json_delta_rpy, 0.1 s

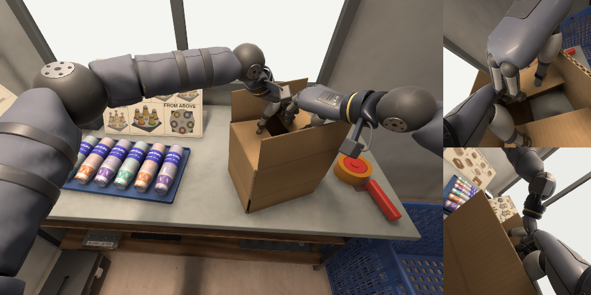R 559 -155 1056, 45 14 -88, 53 76 39, 28, tips 19 18 126, 21 60 126, 4 61 126, -12 60 122, -28 62 109. L 598 -120 1011, 0 -2 -100, -55 83 -1, 91, tips 12 6 124, 21 -100 125, 3 -100 125, -13 -99 122, -30 -101 104. Base. Head 4 46. Camera 134 3 1389, 69 4 -72, 6 -100 0

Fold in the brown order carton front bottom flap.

{"right": {"grip": 0.27, "thumb": {"thumb_x": -0.3, "thumb_y": 3.2, "thumb_z": 0.0}}, "left": {"grip": 0.94, "thumb": {"thumb_x": 1.3, "thumb_y": -0.2, "thumb_z": 0.8}}}
